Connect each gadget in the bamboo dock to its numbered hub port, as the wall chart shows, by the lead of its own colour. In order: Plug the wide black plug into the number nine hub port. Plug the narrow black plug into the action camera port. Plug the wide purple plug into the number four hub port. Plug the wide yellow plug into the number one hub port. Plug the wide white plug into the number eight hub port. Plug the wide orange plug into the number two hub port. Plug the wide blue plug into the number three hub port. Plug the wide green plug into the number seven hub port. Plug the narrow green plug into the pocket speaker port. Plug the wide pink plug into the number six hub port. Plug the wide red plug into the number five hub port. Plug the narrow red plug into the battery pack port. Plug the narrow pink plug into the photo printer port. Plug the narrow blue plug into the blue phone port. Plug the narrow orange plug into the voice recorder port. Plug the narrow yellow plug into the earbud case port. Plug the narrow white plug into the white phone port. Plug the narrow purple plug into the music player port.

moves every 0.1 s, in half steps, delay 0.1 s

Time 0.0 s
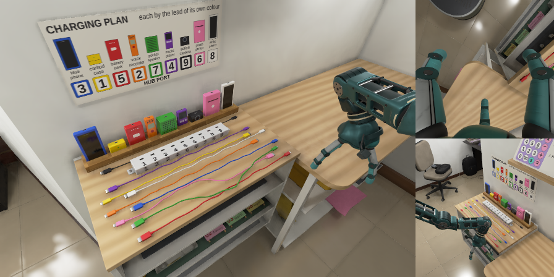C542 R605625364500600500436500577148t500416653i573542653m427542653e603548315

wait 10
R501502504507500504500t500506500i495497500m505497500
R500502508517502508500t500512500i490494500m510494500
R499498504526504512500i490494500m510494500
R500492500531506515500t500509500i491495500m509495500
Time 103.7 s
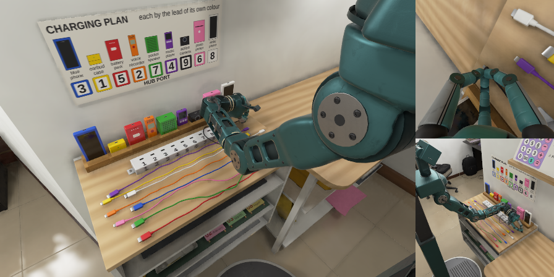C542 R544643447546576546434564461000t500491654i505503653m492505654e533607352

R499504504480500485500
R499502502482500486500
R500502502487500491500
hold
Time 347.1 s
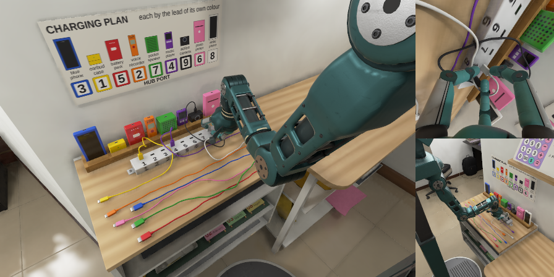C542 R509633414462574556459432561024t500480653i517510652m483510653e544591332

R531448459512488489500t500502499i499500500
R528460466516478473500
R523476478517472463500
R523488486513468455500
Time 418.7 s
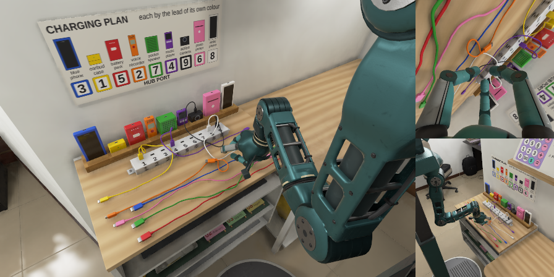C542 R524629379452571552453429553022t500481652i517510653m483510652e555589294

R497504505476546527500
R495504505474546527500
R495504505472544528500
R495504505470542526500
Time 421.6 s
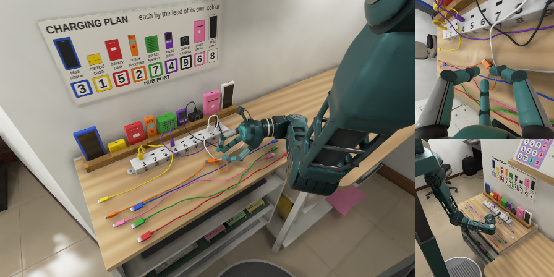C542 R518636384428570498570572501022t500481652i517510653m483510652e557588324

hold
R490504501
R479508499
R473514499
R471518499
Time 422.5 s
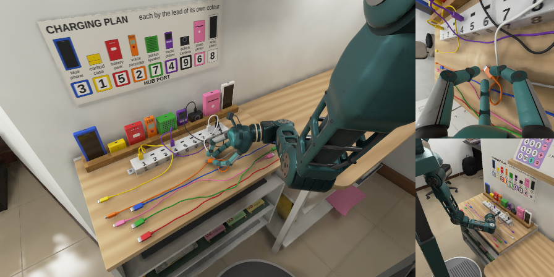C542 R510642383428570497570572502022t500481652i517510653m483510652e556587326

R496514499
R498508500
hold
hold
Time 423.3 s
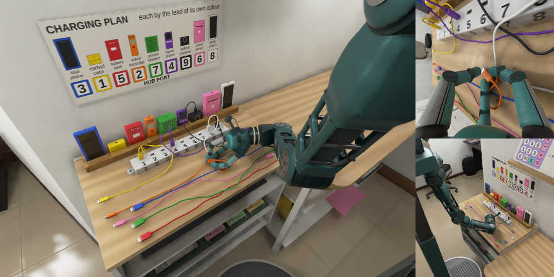C542 R509644383428570497570572502017t500484652i515508653m484509653e556587326

Rt500505498i492495496m507496497
R498500500t500506497i490494495m510494495
hold
hold
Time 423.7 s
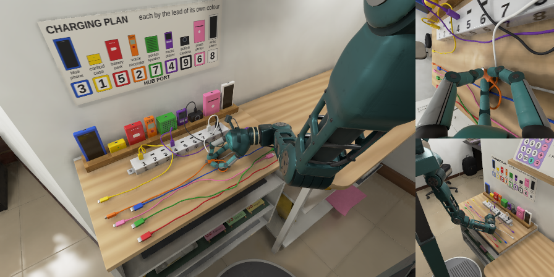C542 R509644383428570497570572502011t500490650i513507652m485508652e556587327

hold
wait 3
R498484499502498501500
R495466497505496503500
R483450492514492505500
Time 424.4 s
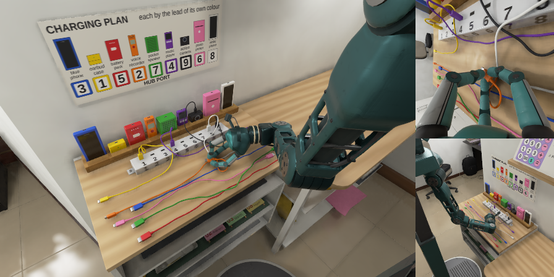C542 R509642383428569497569572503010t500491649i513507652m485508652e556587326

R465442486520484507500
R438442475527478510500
R415450468532474512500
R402464463533472514500
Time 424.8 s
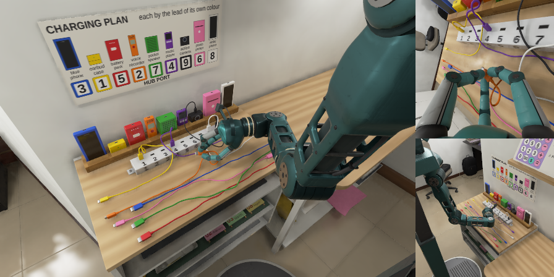C542 R498630379425566500564573525010t500491649i513507652m486508652e554589321

R397478462533474514500
R395492461533474514500
R396504463533474514500
R399518468533474514500
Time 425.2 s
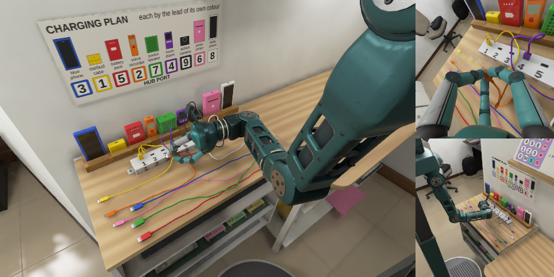C542 R476626371419558499549569554010t500491649i513507652m486508652e550589319

R407528474531474515500
R424538484526478512500
R445542495521484509500
R468538502516488506500
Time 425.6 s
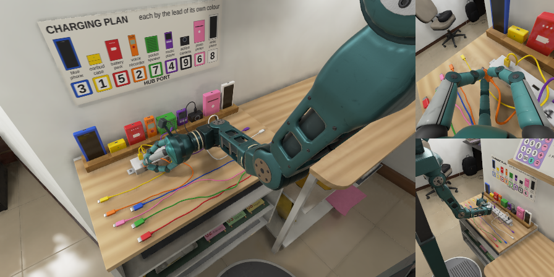C542 R457632366414551496531559575010t500491649i513507652m486508652e542586327

R484528504509494504500
R493520504
R495514505
R498508507
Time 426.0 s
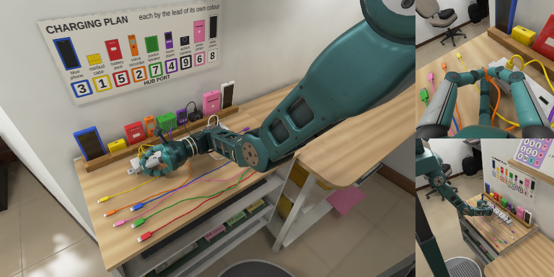C542 R453638367413548496527555579010t500491649i513507652m486508652e536583335

R499504504
hold
hold
R500500500500498500500
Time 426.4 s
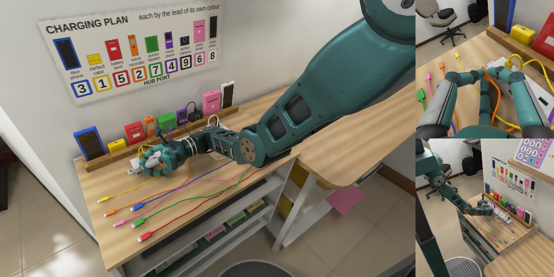C542 R453638368413549496527555579010t500491649i513507652m486508652e535582337

hold
hold
hold
R500502500
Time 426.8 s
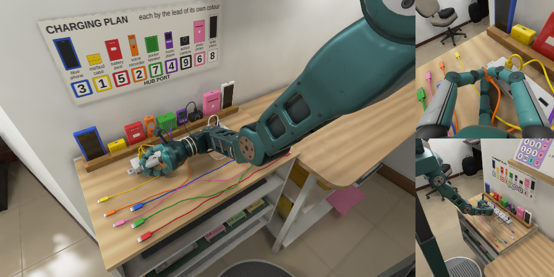C542 R453638368413549495526555579010t500491649i513507652m486508652e534581338

R498506500
R497508503
R497506505
R497506505
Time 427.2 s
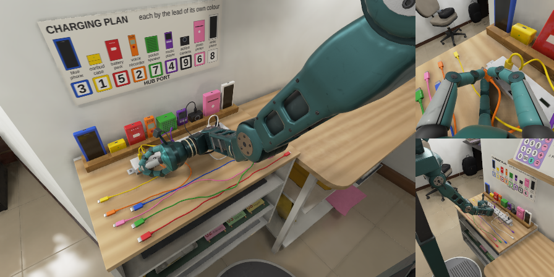C542 R453640368413549495526555580010t500491649i513507652m486508652e533580340

R497504505
hold
hold
R499502502m508495496
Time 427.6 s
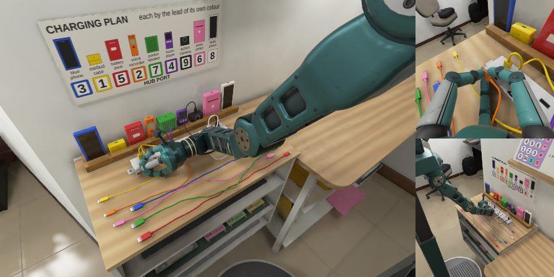C542 R452640368413549495526555580010t500491649i513507652m485508652e532579342

R499504502t500498501i494496497m507496497
R499504504i495497497m506497497
R497504505t500497502i495497498m505497498
Rt500498501i496498498m505497498
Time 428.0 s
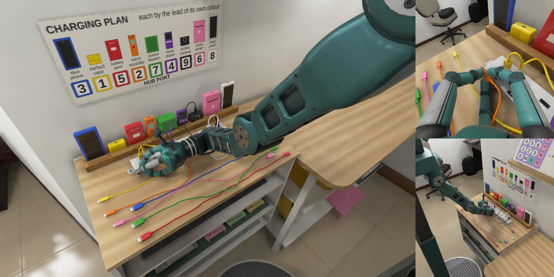C542 R452640369413548495526555580011t500490650i512507652m485509653e531578343

Ri497498499m505497498
hold
Rt500499500i498499499m505497498
hold
hold
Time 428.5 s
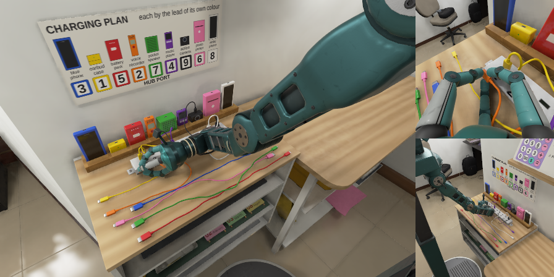C542 R452641369413549495526555580013t500488651i512507652m484509653e531577344

R499500502
R500498500
R500496500i498499500
R500494500
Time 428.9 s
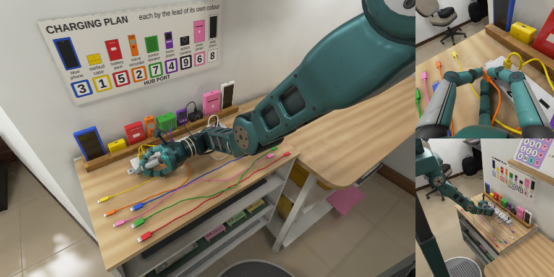C542 R452640369413549495526555580013t500488651i512507652m484509653e532578343

hold
R499498502
Rm504498498
R497502503
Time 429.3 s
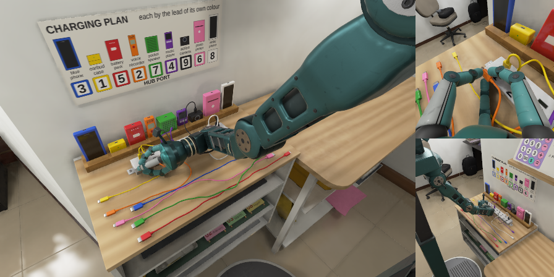C542 R452640369413549495526555579014t500488651i513508653m485509653e532579342

hold
R497502503
R497504505
hold
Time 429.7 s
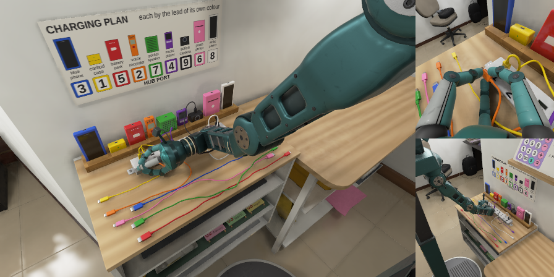C542 R452640369413549495526555579013t500488651i513508653m485508652e531578343

hold
hold
R499502502
hold
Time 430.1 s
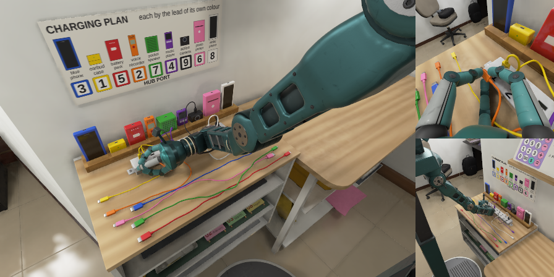C542 R452640369413549495526555580013t500488651i513508653m485508652e531577344

hold
hold
R498504500
R500504500
hold
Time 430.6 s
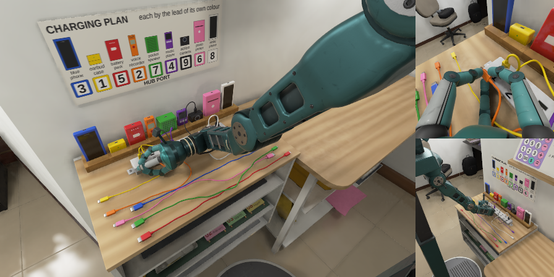C542 R452640369413549495526555580013t500488651i513508653m485508652e531577344

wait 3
R500504500t500503499i492496496m507496497
Rt500506497i488493493m512493494
Rt500508496i485491491m514492492
Rm514492493
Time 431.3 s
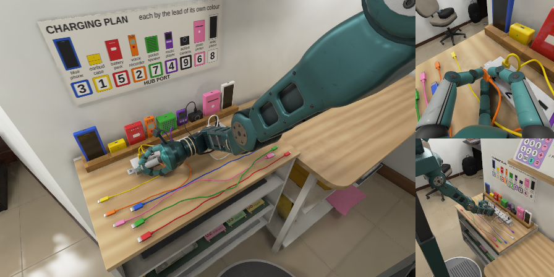C542 R452640369413548495526555580010t500491649i513508652m486508652e531577345

Rt500503499
hold
hold
hold
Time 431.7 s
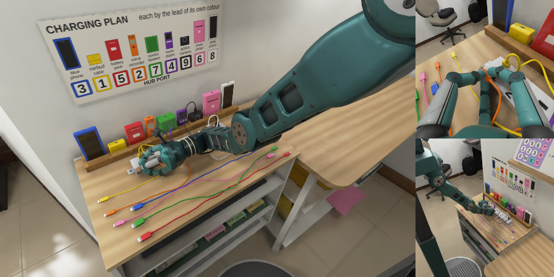C542 R452640369413549495526555580008t500494648i513507652m487508652e531577345

Rt500502499
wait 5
Rt500508495i477487485m522487486
Rt500516489i468481474m531482475
Rt500516489i467481474m532482475
hold
R500502500t500513491i467481474
R500500500
